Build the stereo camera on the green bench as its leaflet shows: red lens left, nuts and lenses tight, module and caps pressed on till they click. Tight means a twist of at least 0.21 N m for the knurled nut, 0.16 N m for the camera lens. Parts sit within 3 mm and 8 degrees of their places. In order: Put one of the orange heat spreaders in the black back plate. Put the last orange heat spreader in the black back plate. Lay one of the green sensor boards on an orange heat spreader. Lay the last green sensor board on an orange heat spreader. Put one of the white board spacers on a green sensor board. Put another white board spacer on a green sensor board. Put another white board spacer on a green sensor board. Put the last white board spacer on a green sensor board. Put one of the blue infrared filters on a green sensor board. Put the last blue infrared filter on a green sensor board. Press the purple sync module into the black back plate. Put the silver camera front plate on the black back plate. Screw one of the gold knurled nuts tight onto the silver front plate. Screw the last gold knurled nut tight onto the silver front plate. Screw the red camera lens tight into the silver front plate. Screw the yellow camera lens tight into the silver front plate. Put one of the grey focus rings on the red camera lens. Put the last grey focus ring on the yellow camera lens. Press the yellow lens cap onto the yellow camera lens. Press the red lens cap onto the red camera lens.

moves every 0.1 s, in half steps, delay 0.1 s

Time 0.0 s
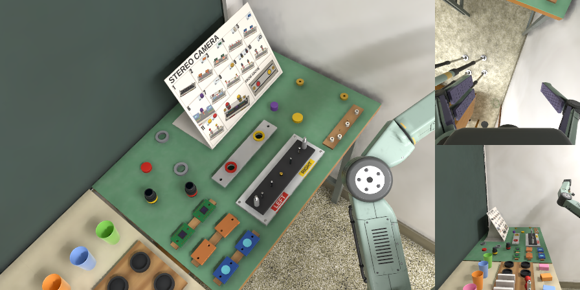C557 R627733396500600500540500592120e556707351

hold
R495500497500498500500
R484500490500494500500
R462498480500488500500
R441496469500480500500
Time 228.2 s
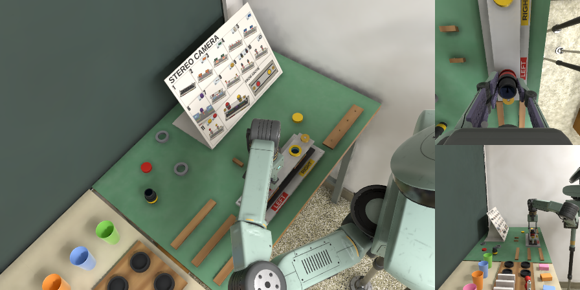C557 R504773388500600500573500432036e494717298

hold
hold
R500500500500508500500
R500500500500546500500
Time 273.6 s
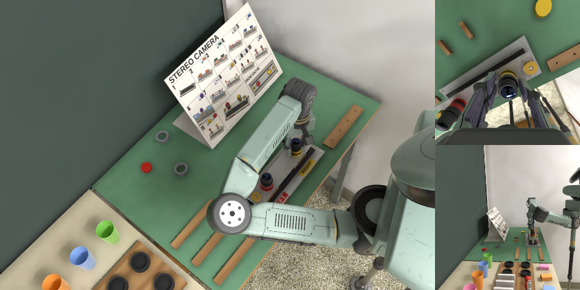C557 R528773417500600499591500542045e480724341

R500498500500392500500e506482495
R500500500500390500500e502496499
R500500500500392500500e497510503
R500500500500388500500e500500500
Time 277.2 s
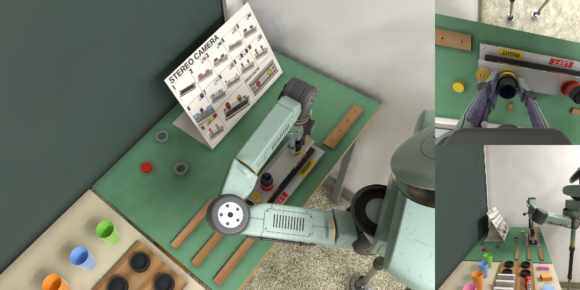C557 R528773417500600500440500420036e478729343

R502500499500614500500e500500500
R500500497500616500500e502498499
R499500498500616500500e500502500
R499500498500616500500e500502500
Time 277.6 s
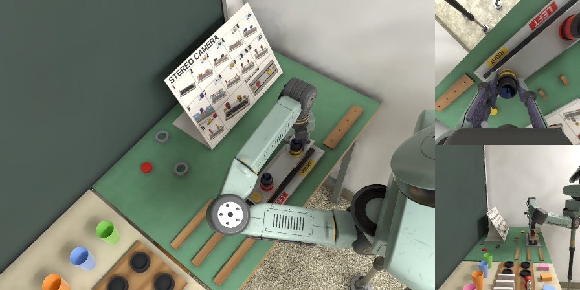C557 R528773417500600500400500495036e478728343

R499500498500618500500e502496499
R499500498500614500500e498504501
R499500498500616500500e500500500
R497500497500618500500e503490495
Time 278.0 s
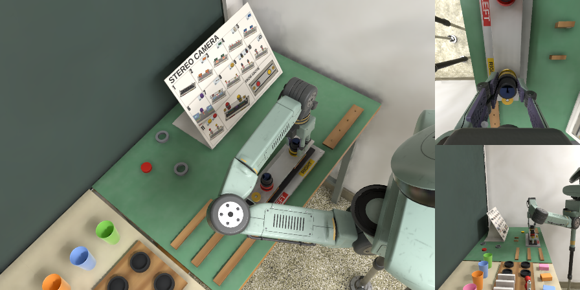C557 R528773417501600500442500581036e478729343

R497500497501614502500e502500499
R496500498501616502500e502498499
R497500500501616502500e500504503
R497500500501616502500e500498497
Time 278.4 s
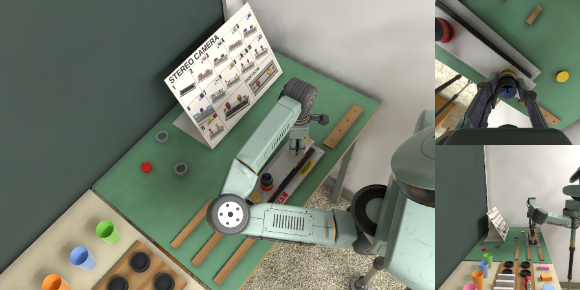C557 R528773417501600500514500599036e478728343

R497500500501616502500e500500497
R497500500501616502500e499504498
R497500500500616500500e499502498
R499500498500592500500e500494494
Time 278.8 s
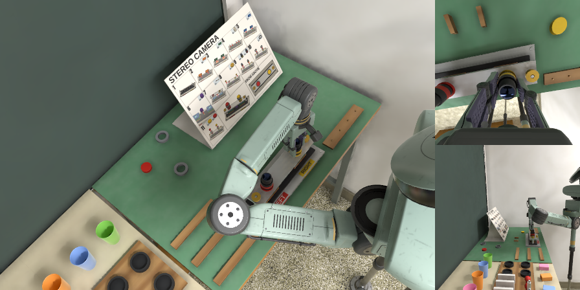C557 R528773417500600500585500553036e478729343

R499500498498566501500
R497500500500536500500
R497500500500516500500
hold
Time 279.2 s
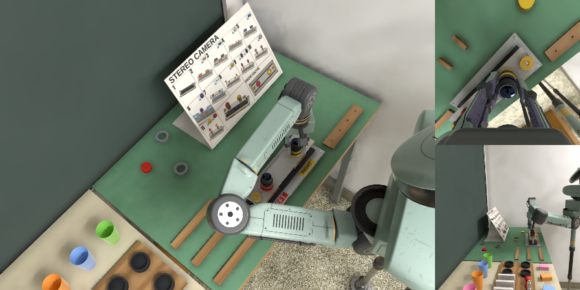C557 R528773417500600500600500507036e478729343

hold
R499500498500520500500
R499500498500536500500
R497500500500530500500
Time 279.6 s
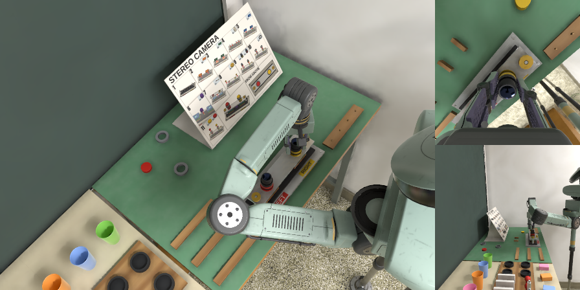C557 R528773417500600500600500500036e478730344

hold
hold
R497500500501504502514
R499500498501504502511
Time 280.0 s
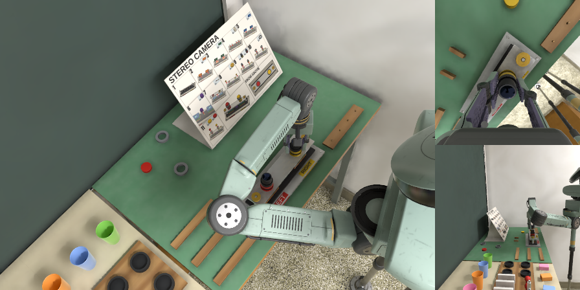C557 R528773417501600500599499489036e477732344

R500500500500504500500
hold
hold
hold
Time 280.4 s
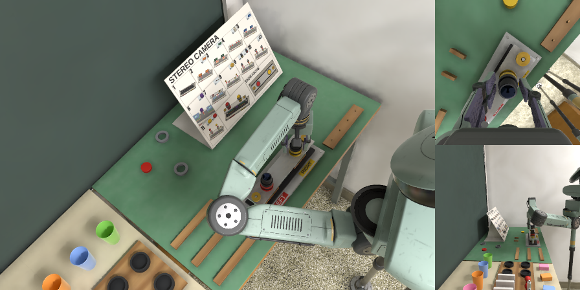C557 R528773417500600500599500487047e477732344

R500488500
R500472500
R500452500
R497440500500498500521e511462501
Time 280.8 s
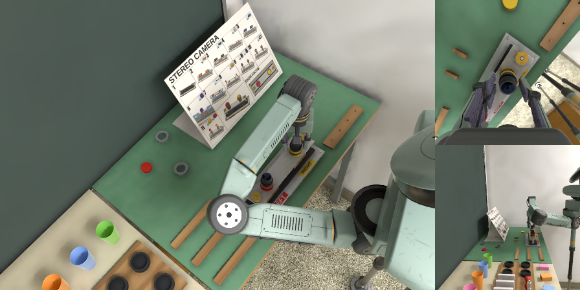C557 R528769417500600500599500486047e478731344

R486446499498490501500
R469462500500484500500
R442480500500476500500
R418496499500470500500
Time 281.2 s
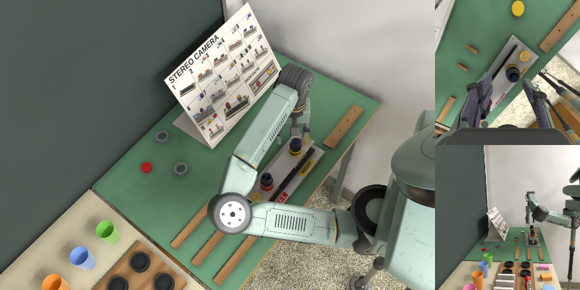C557 R521758417500600500600500498068e479725341

R407508498500466500500e504492449
R401516498500464500500e510478444
R398520498500464500500e508488457
R401524498500464500500
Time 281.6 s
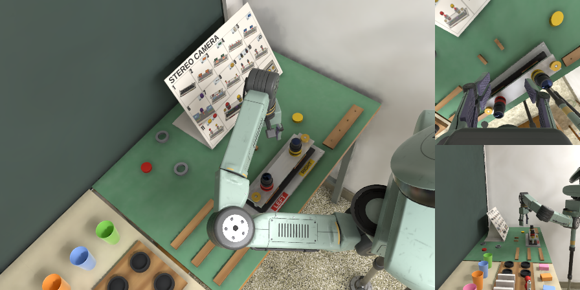C557 R502760416501600500598499521068e480723333

R399526499500464503500
R401524498500464503500
R402524500501464502500
R399524499501464502500
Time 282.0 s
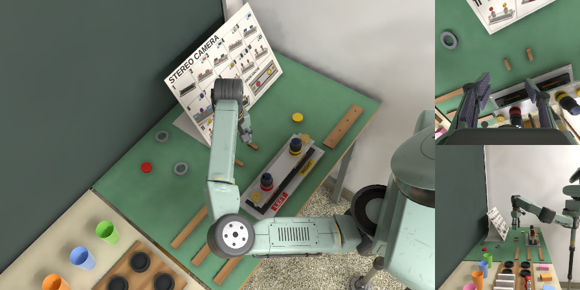C557 R480765416501600500588499547068e480725328

R399524499500462503500
R401524501500462503500
R401526501500464503500
R403528501501466502500
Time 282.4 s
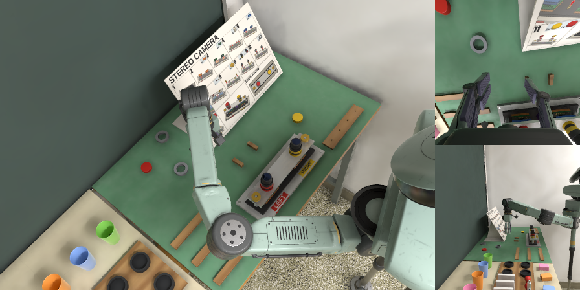C557 R458771415501600500572500570068e479728329

R405534500501464502500
R411540500500464503500
R430546502500470503500
R454548502501476502500
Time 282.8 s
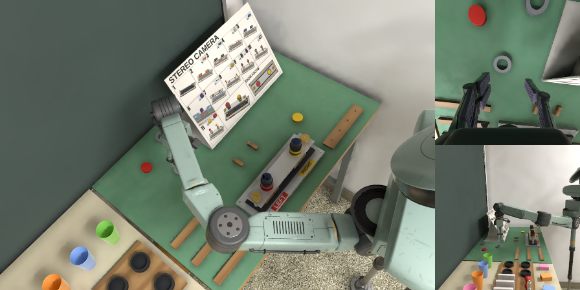C557 R438778415501600500551500586068e478732335

R476540502501484502500
R493526501
R501512502500498503500
R500504500
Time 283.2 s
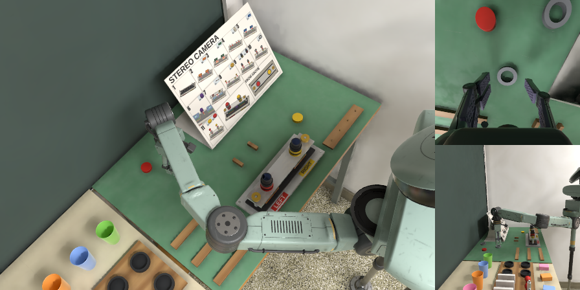C557 R434786415500600500543500590068e477736336

R498502501
hold
hold
hold
R501508502
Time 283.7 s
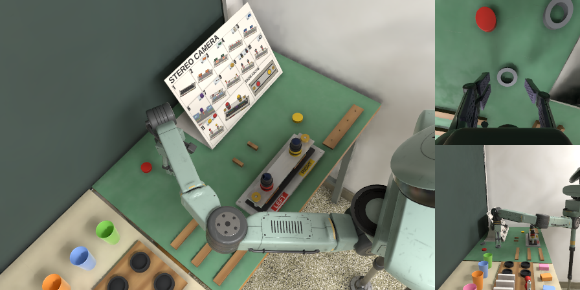C557 R434786415500600500542500591068e477736336

R500520500
R500530500
R500532500
R500526500
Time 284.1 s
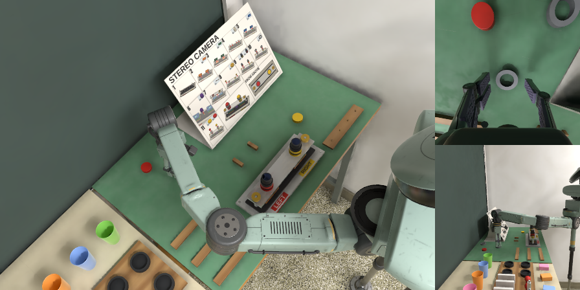C557 R434791415500600500543500590068e476738336

R500516500
hold
hold
R500500500500500500471
hold
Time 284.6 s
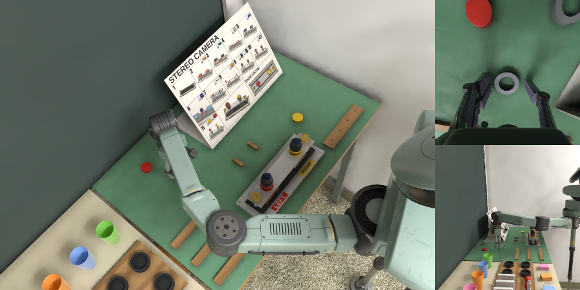C557 R434794415500600500543500591068e476740336

hold
hold
hold
hold
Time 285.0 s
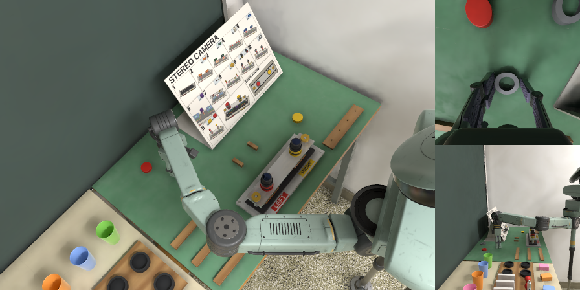C557 R434794415500600500543500591048e476740336

hold
hold
R500500500500500500490
hold
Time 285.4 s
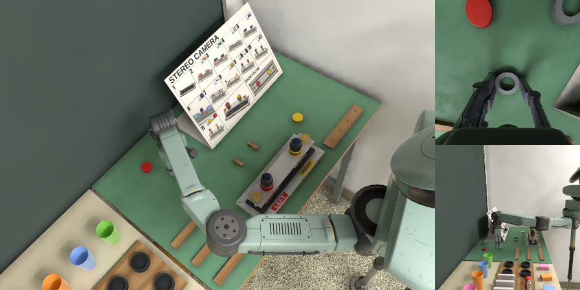C557 R434794415500600500543500591046e476740336

hold
hold
hold
hold
R500486500
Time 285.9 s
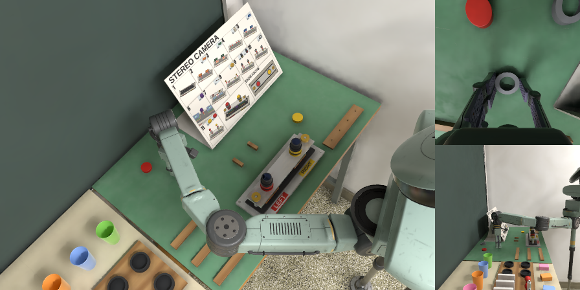C557 R434794415500600500543500591046e476740336

R503470497
R518452493
R535442486
R560440478
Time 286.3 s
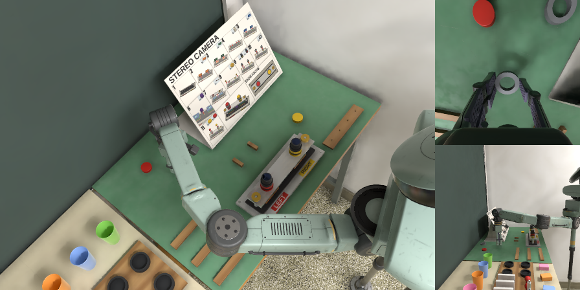C557 R438784414499600500543500591046e477735333

R579442469
R591446464
R595452463
R595456463
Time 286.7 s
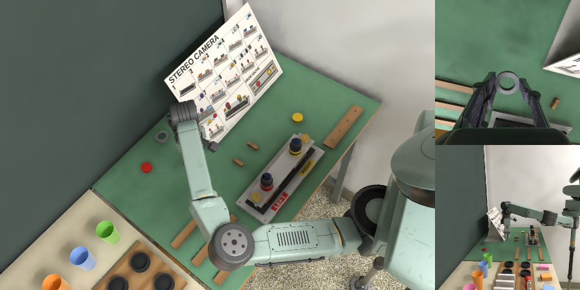C557 R454774408498600500542500591046e480729324

R594458462
R597458462
R595458463
R595458463e526470462
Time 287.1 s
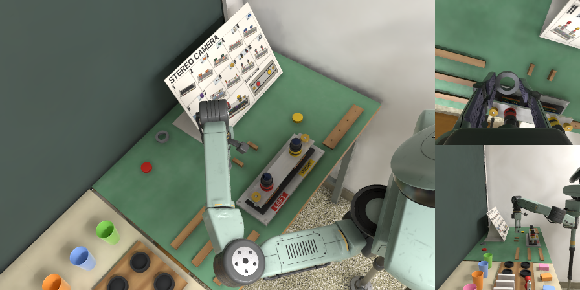C557 R475764399499600500542500591046e484723312

R595462463e527470464
R595468463e525476468
R588480467e519486473
R567498474e513494478
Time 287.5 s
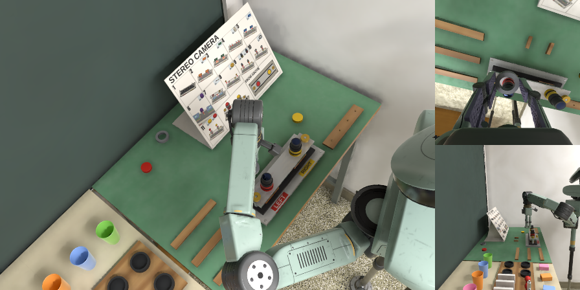C557 R495757391498600500542500591046e490717304

R545514482e507502484
R523520493
R509520498
R502512499
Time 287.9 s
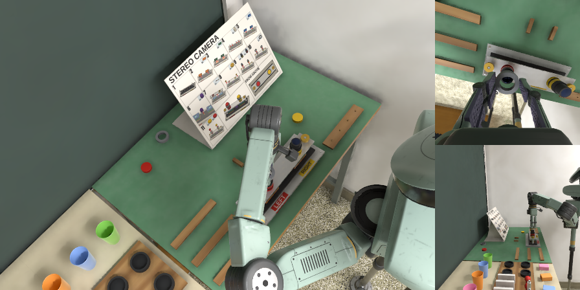C557 R504760388499600500543500591046e492717301

R500506500
hold
R500502500
hold
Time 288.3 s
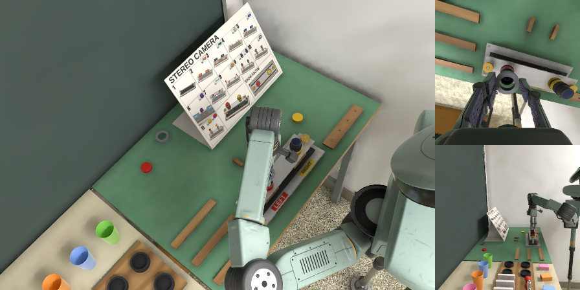C557 R504761388500600500543500591046e492718300

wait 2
R498506501
R497514500
R499514498
R500512500
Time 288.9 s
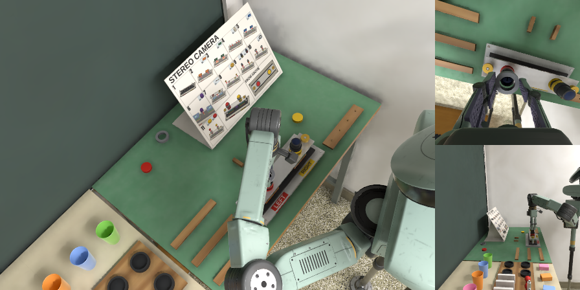C557 R504763388500600500543500590046e492719300

R500518500
R500524500
R500522500
R500514500
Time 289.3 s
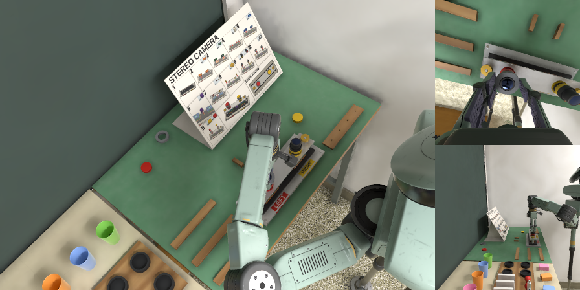C557 R504767388500600500542500591046e491720300

R500506500
R500502500
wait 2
R500500500500500500514
R500500500500500500512
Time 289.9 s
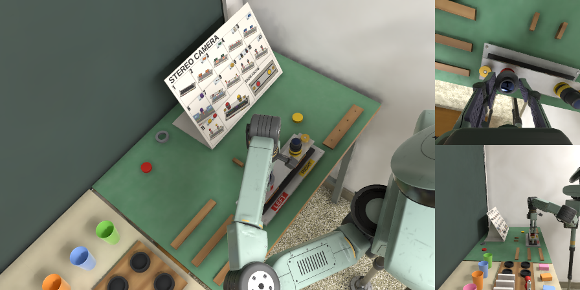C557 R504768388500600500542500591046e491721300

hold
hold
hold
hold
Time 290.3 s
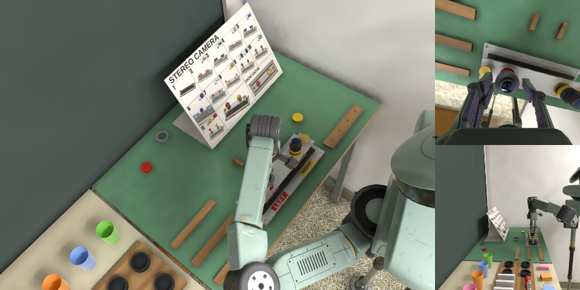C557 R504768388500600500542500591058e491721300

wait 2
R500492500
R500482500
R500468500
R500462500
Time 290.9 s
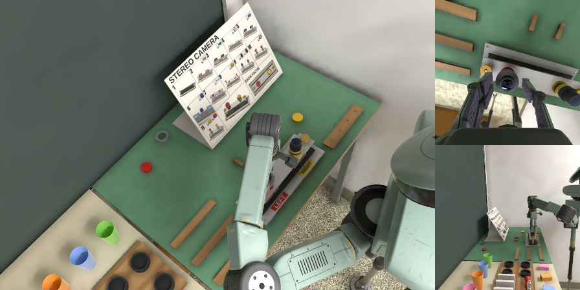C557 R504766388500600500542500591058e491721300

R500468500
R500480500
R500490500
hold
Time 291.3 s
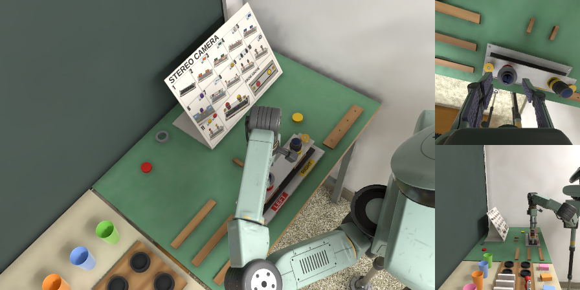C557 R504759388500600500543500591058e492718301

hold
B501500500
B509498500
B523494500
B537490500
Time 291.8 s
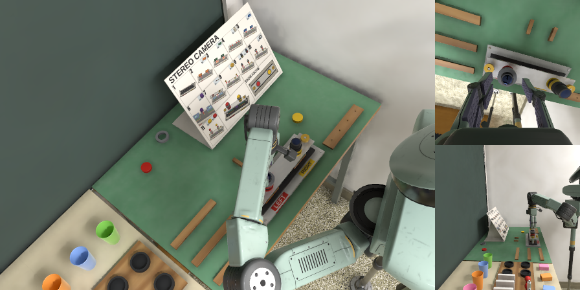C557 R502759389499600500543500591058e491718301

B542488500
B537489499
B523494499
hold
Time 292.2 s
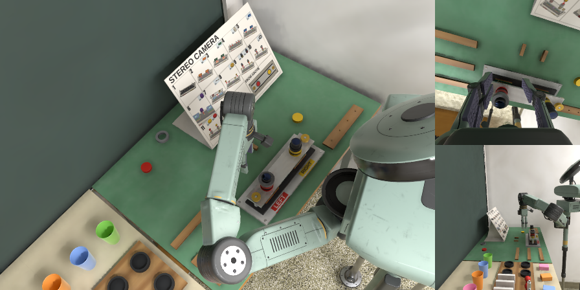C557 R488760401500600500543500590058e477718312

hold
hold
hold
hold
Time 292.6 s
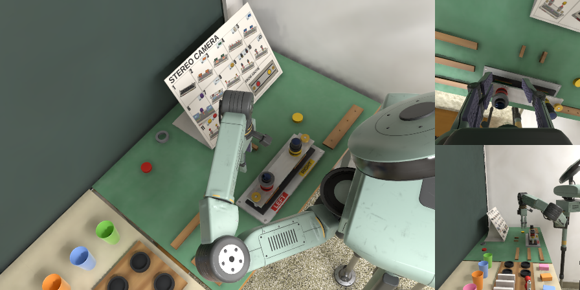C557 R488759401500600500543500590058e476718313

hold
R487502503
R471506509500502500510
R446510517500506500500
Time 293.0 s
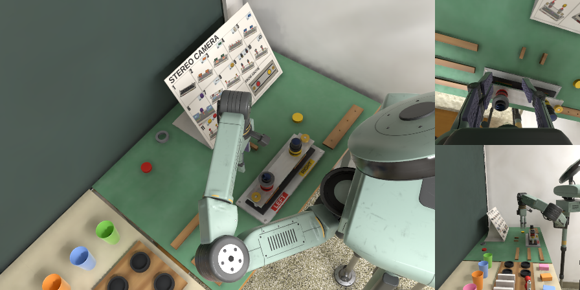C557 R486760401500600500543500590058e476718314

R424514525500508500500
R407518530500508500500
R400522533501508502500
R400522541500508503500e478514542
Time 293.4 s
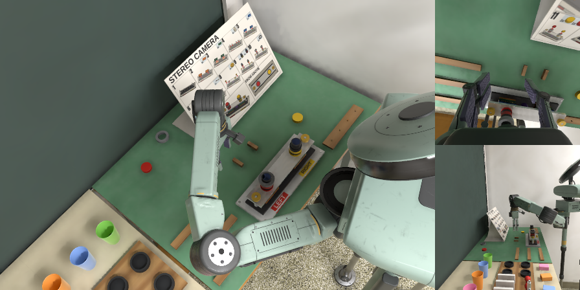C557 R468763407501600500548500588068e471723318

R404520548500508503500e477510554
R408520558501508502500e475514563
R414520563501508502500e478512569
R415520570500508503500
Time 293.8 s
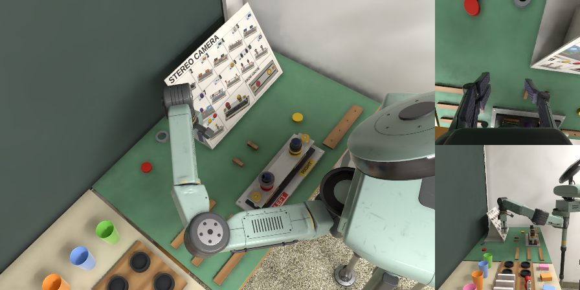C557 R448768418501600500553500585068e466726330

R421520573501508504500
R422522578503510503500
R421524580503510503500
R427528578500508503500
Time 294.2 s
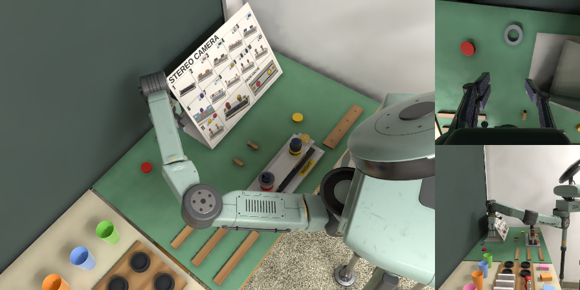C557 R430773434501600500559499581068e462729349

R432534571500508503500
R446542557501508504500
R463546540503506503500
R480536523503504503500
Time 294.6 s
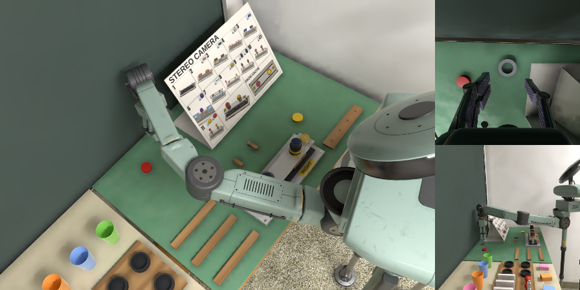C557 R417781448501600499564500577068e463734371

R492526509
R498512501
R500506500
hold
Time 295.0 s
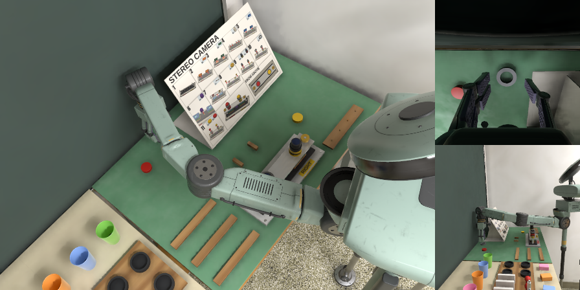C557 R415786450500600500564500576068e463737374

hold
hold
R499508498
R500520497
R500530497
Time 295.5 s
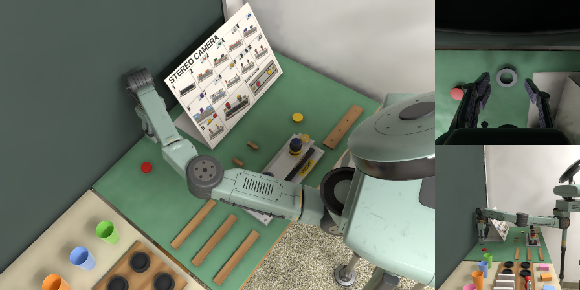C557 R415787449500600500564500577068e463737374

R502534499
R500526500
R500514500
R500506500
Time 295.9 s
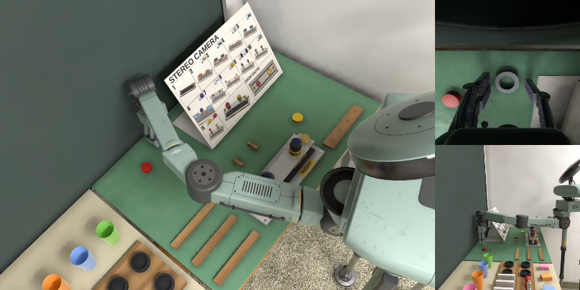C557 R415793449500600500564500577068e462740372

hold
R500502500500500500471
hold
hold
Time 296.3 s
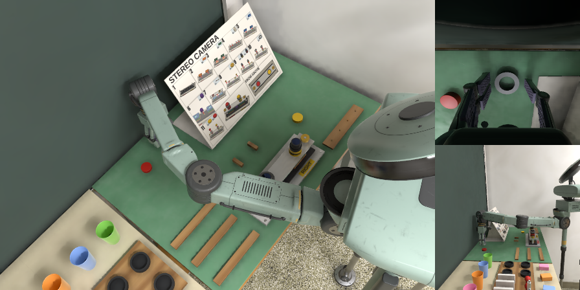C557 R415794449500600500564500577061e462741372

hold
hold
hold
hold
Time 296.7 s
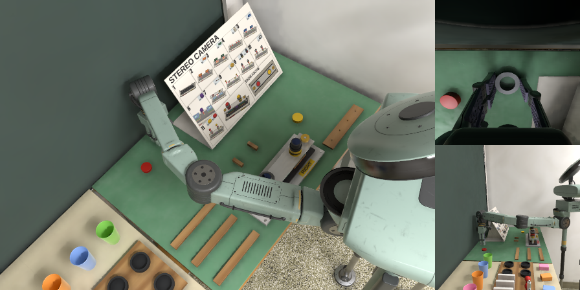C557 R415794449500600500564500577047e462741372

hold
R500500500500500500490
hold
hold
